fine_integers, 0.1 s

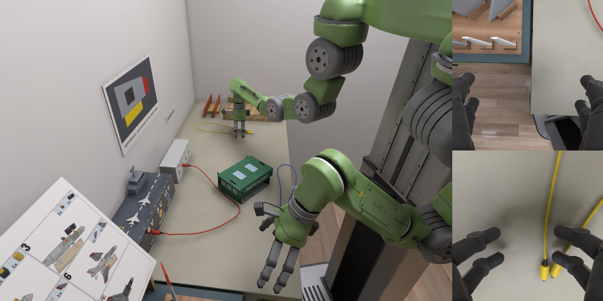R 251 -671 22, -1 -1 -100, -19 -98 1, 62, tips 18 -39 140, 18 39 140, -18 39 140, -18 -39 140. L 346 151 188, 34 -6 -94, -29 -96 -5, 126, tips 18 74 147, 18 -74 147, -18 -74 147, -18 74 147. Base. Camera 489 499 732, -12 -82 -57, -99 16 -3
25099,-67140,2154,31215,-3001,-75,6243,1840,-3926,13974,1842,3917,13993,-1842,3909,13978,-1842,-3915,13994,34603,15136,18765,30514,-4696,5539,12610,1842,7402,14657,1842,-7409,14653,-1842,-7409,14653,-1842,7409,14653,0,0,0

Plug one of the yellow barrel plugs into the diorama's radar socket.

25109,-67005,1151,31275,-3145,6,6234,1838,-3935,13973,1842,3910,14001,-1842,3904,13985,-1842,-3907,14001,34599,15122,18771,30510,-4695,5555,12610,1842,7402,14656,1842,-7410,14652,-1842,-7410,14652,-1842,7410,14652,24,-8,5
